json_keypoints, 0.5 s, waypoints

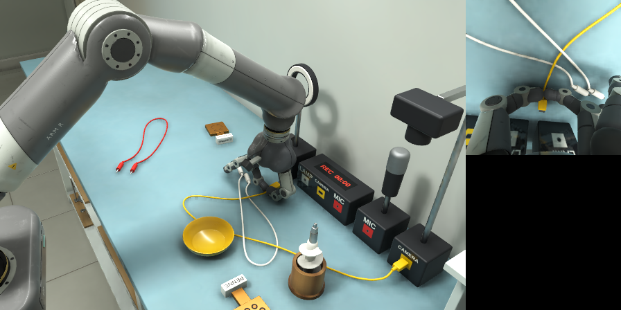R 680 166 4, -3 8 -100, -36 93 9, 0, tips 0 -12 158, 30 121 160, 0 10 161, -30 121 160. Base. Camera 317 -575 689, 28 77 -57, 94 -34 0
{"arm": {"points": [683.8, 156.0, 123.6, 684.1, 156.6, 3.2, 676.8, 175.2, 5.0], "thumb": [0.0, -11.6, 157.5], "index": [30.3, 121.1, 159.9], "middle": [0.0, 10.5, 160.6], "ring": [-30.3, 121.3, 159.9]}, "base": [0.0, 0.0, 0.000]}

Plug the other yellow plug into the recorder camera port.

{"arm": {"points": [684.2, 156.1, 127.9, 684.2, 156.8, 7.5, 677.0, 175.3, 9.3], "thumb": [0.0, -3.8, 153.5], "index": [30.3, 105.9, 170.4], "middle": [0.0, -4.0, 152.1], "ring": [-30.3, 106.1, 170.4]}}
